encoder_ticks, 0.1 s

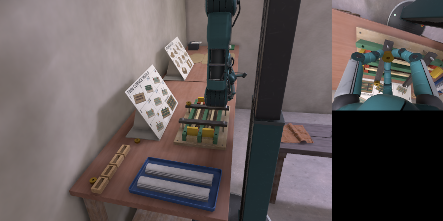R joints 92 -18 132 -9 -75 -168, 57 -250 133, 0 0 -100, 25 97 0, 22, tips 0 -19 151, 17 10 152, -17 10 152. Torso joints 829. Base. Camera 10 947 701, 28 -84 -47, -96 -27 -8
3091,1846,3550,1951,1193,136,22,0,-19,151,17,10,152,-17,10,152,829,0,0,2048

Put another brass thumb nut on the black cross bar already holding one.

3093,1845,3548,1952,1195,135,7,0,4,138,-16,-5,129,15,-3,130,829,0,0,2048
